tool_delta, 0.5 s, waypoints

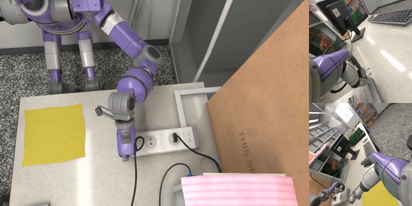R -459 687 248, 97 25 -1, -8 26 -96, 96, tips 15 -12 123, 21 106 124, 4 106 125, -13 107 122. L -37 868 186, 9 100 -5, -12 6 99, 18, tips 16 -23 124, 15 -69 125, 6 -45 63, -10 -43 55. Camera 958, 7 91 41, 100 -8 0

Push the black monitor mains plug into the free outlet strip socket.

R500500500 L461517486504457499485t502485497i502516495m500500500r500500500
